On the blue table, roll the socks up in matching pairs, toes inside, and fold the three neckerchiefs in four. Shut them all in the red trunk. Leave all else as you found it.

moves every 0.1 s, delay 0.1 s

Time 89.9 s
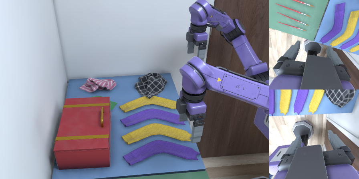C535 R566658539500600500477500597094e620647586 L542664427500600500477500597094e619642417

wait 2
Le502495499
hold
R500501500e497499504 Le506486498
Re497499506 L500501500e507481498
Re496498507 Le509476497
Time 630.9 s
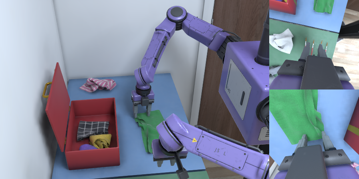C535 R505720516494600499403494477052e548627579 L521679407497593537600500510030e595628344

R507481490
R512489481499500500491
R515495473e492494486
R517498470500500500490e490495483
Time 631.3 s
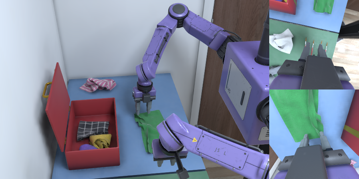C535 R508715511494600498403494477040e549623577 L522679407497593537600500510030e595628344

R518498469e489495481
R517499471e489495481
R513499478
hold
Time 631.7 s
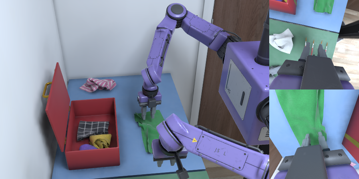C535 R513714502494600499403494477030e545621572 L522678407497593537600500510030e595628344

hold
R501500499499500500490
R500500500
hold
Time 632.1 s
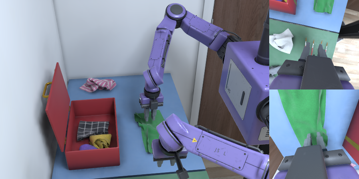C535 R514714501494600498403494477020e545621571 L522679407497593537600500510030e595628344

hold
R501504500500500500486
R503508500
R503511498
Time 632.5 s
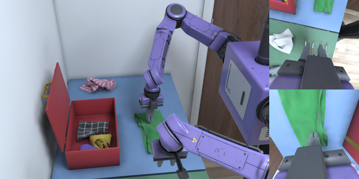C535 R514715501494600498403494477002e545621571 L522679407497593537600500510030e595628344

R502512496
R501512495
R500512494500500501500
R500512494
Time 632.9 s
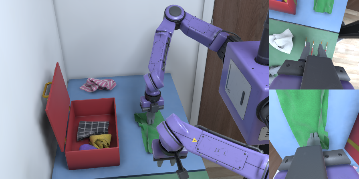C535 R515719499494600498403494477002e543623569 L522679407497593537600500510030e595628344

R500511494
R500507496500500501500
R501504498
hold
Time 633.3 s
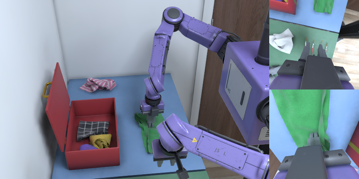C535 R515722498493600498403493477002e542624567 L522679407497593537600500510030e595628344

hold
hold
R500500500
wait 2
R500501500
hold
R500502500
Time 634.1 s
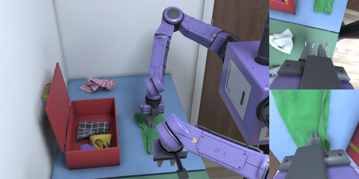C535 R515722498493600498403493477002e542624567 L522679407497593537600500510030e595628344

R499502500
R497502499
R495502499500500500509
R494501498
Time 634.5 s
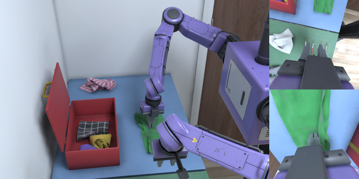C535 R515722498493600498403493477005e541624566 L522679407497593537600500510030e595628344

R493501499500500500509
R492501499
R493501499500500500510
R493501499
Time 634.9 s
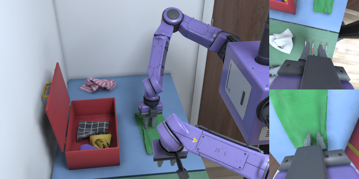C535 R513722497493600498403493477020e541624566 L522679407497593537600500510030e595628344

R493501499500500500508
R492500499
R492501498500500501509
R492501498
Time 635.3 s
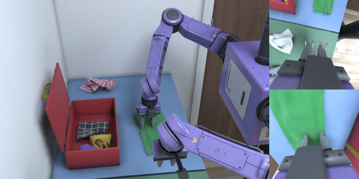C535 R511722497494600498403493477038e541624565 L522679407497593537600500510030e595628344

R494501499500500501509
R496501499
R498501500
hold
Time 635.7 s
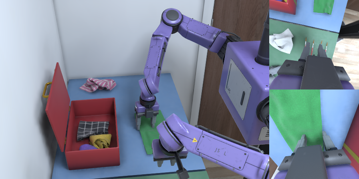C535 R509722496493600498403493477056e540624564 L522679407497593537600500510030e595628344

hold
R498495500
R498489500499500500497
R498479500499500500496
R500473501500501500500
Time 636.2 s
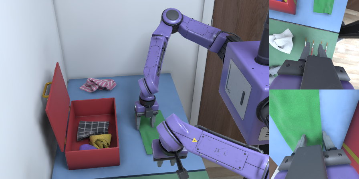C535 R508720496493600498403493477052e541623565 L521679407497593537600500510030e595628344

R502476505500508500500e509488507
R502484509500515499500
R502491512500521498500
R501494514500523498500
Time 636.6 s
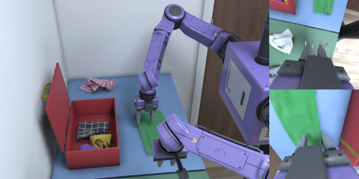C535 R509714497493600498402493483052e543620566 L522679407497593537600500510030e595628344

R501496514500524498500
R501496513499524498500
R502496514499524497500e506495507
R502496514499524497500e507495507
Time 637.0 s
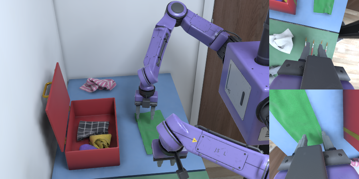C535 R509712502495600499401495512052e546617568 L522679407497593537600500510030e595628344

R502496514500524497500e507495507
R501496514500524498500e507494506
R501496513500524498500
R501496514500524498500
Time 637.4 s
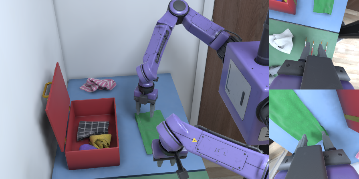C535 R510710506498600500407498538052e548615571 L522679407497593537600500510030e595628344

R502497513500524499500
R502499513500524499500
R503500512500523500500
R503501512500523500500e506496504
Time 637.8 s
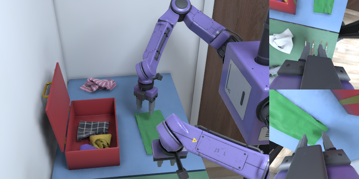C535 R510710510499600500419499558052e550613572 L522679407497593537600500510030e595628344

R503501511500523500500e506496504
R503501511500524500500e506496504
R503501511500524500500
R503502511500524500500
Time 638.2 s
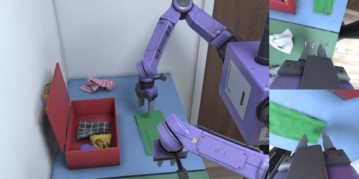C535 R511710514499600500439500579052e553611573 L522679407497593537600500510030e595628344

R503502511500523500500
R503501511500523500497
R503501512500523500500
R503501511500523500500e506495502
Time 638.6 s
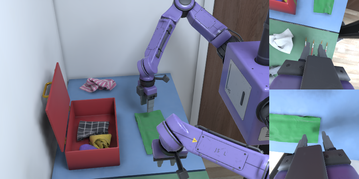C535 R512711518499600500461500592052e555608573 L522679407497593537600500510030e595628344

R502501508500516500500
hold
hold
R500500500500501500500
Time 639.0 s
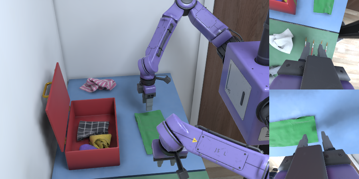C535 R512711520499600500477500597049e556608574 L522679407497593537600500510030e595628344

hold
hold
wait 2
R500506501499500499500
R500513501498501499500
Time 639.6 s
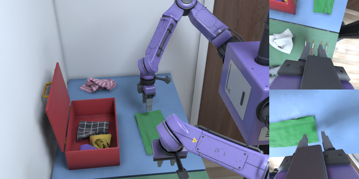C535 R512711520499600500478500598049e556608574 L522679407497593537600500510030e595628344

R500518501
R500520501498501499500
R499520500497501500500
R500520500497501500500
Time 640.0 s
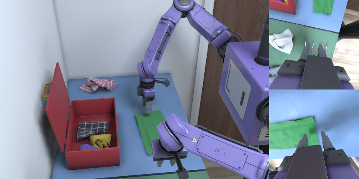C535 R512717520500600498479503598049e553611574 L522679407497593537600500510030e595628344

R500516500
R500511501
R500508500
R500506500
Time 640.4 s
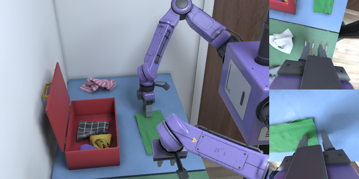C535 R512721520500600496480504598049e552613574 L522679407497593537600500510030e595628344

hold
R500502500
Re500503503
hold
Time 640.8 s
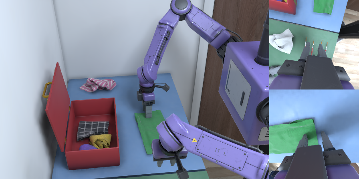C535 R512723520500600496480504598049e551613574 L522679407497593537600500510030e595628344

hold
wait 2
R500501500
R500502500
R500503500
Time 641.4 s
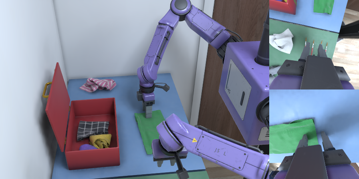C535 R512723520500600496480504598049e551614574 L522679407497593537600500510030e595628344

R500503499500500500494
R500502498
R501502496499500499493
R501502495
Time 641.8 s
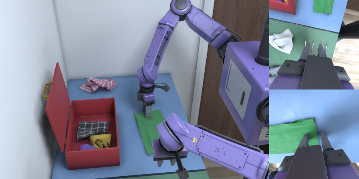C535 R512723520500600496480504598037e551614574 L522679408497593537600500510030e595628344

R501502495499500500494
R501501495498500500500
R501501495499500500492
R501502495
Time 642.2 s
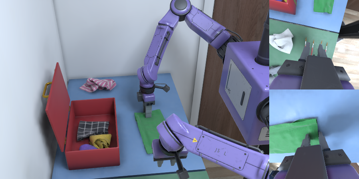C535 R513723519500600495480505598023e551614573 L522679407497593537600500510030e595628344

R501501495499500500495
R501501495
R501502496499500500494
R501502496
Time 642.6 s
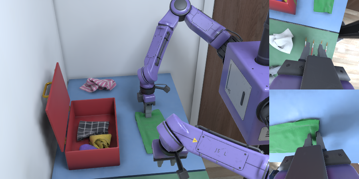C535 R513723517500600494480506598012e550614573 L522679407497593537600500510030e595628344

R501502496500500500496
R502501495
hold
R501501497
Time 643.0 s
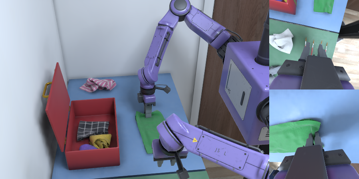C535 R513723516500600494480506598009e550613572 L522679407497593537600500510030e595628344

hold
hold
hold
R500502499499500499495
R500502499499500499495
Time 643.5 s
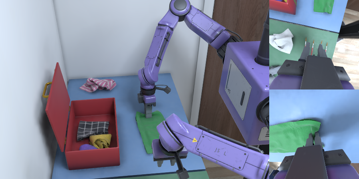C535 R513723516501600494480506598007e550613572 L522679407497593537600500510030e595628344

hold
R500501500500500500500
hold
hold
hold
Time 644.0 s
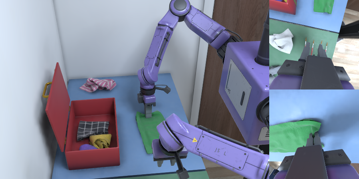C535 R513723515501600493480507598007e550614572 L522679407497593537600500510030e595628344

R501490497502500500500
R502478494503500500500
R502467491505499500500
R503463490505500500500e509479491
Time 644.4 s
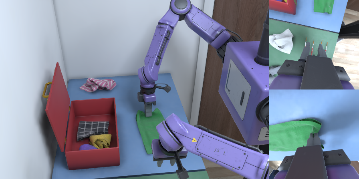C535 R514718514501600496480504598004e551610570 L521679407497593537600500510030e595628344

R503462487505500500500e509479491
R503461484504500500490e509480490
R503461482503500500500e509480488
R503461480502501501500e510480488
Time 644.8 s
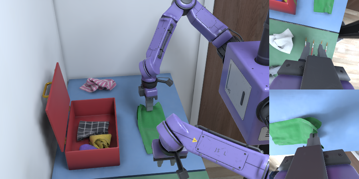C535 R514705510500600501480499598003e554603567 L522679407497593537600500510030e595628344

R504461480502501501500e510481487
R504461480502501501500e510482486
R504461480502501500500e510483486
R503461480502501500500e509484485
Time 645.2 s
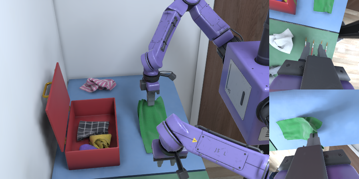C535 R516693503499600503481497598003e557597563 L522679407497593537600500510030e595628344

R501461482502501500500e509486487
R499461484
R497461485501501500500
R496461485500501500500
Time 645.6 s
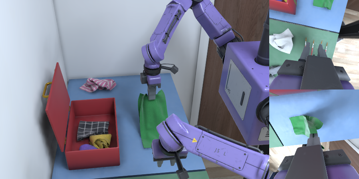C535 R515680498499600505482495598003e560593559 L522679407497593537600500510030e595628344

R495461486500502500500
R495461486e506491490
R495460486500502500500e505492489
R495461487
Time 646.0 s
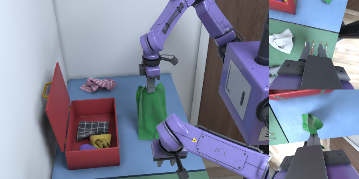C535 R514668493499600505484495599003e563590555 L522679407497593537600500510030e595628344

R491461495499502501500
R486461504498502502500
R483460512497502503500
R481461516496502503500
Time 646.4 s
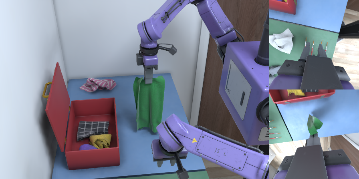C535 R510655493498600503486497599003e565588555 L522679407497593537600500510030e595628344

R480461518496502504500e507500511
R480462517497502504500e505501510
R481467518498502504500
R482473520499502503500
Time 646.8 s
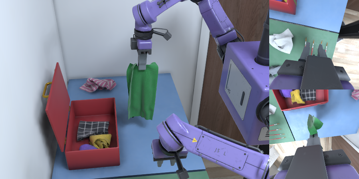C535 R504643498494600499488500599003e567588558 L522679407497593537600500510030e595628344

R482478521499502503500
R483481521500502503500
R487486516500501503500
hold
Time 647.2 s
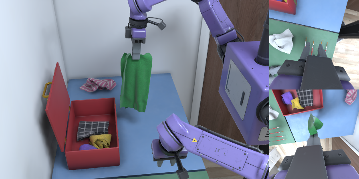C535 R499637505491600498490501599003e568588559 L522679407497593537600500510030e595628344

hold
hold
hold
hold
